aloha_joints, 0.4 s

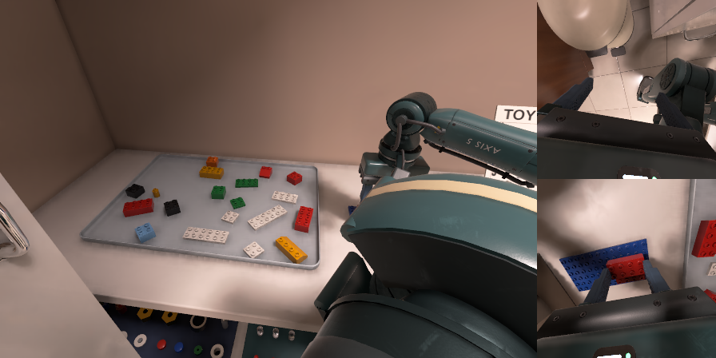R joints 94 130 -89 125 -90 96 -127, 161 -528 845, -1 0 -100, 85 53 0, 56. L joints -46 14 -2 125 1 -80 -161, 133 283 528, 0 13 -99, 13 -98 -13, 110. Torso joints 264. Base. Head -50 36. Camera 86 -67 1208, 52 -62 -58, -77 -64 0
[-0.799, 0.247, -0.041, 2.184, 0.015, -1.395, -2.808, 1.00, 1.645, 2.270, -1.549, 2.173, -1.565, 1.668, -2.223, 0.51, 0.264, 0.000, 0.000, 0.000, -0.872, 0.623]

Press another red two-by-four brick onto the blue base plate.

[-0.799, 0.247, -0.041, 2.184, 0.015, -1.396, -2.808, 1.00, 1.639, 2.273, -1.575, 2.176, -1.576, 1.645, -2.220, 0.41, 0.264, 0.000, 0.000, 0.000, -0.870, 0.624]
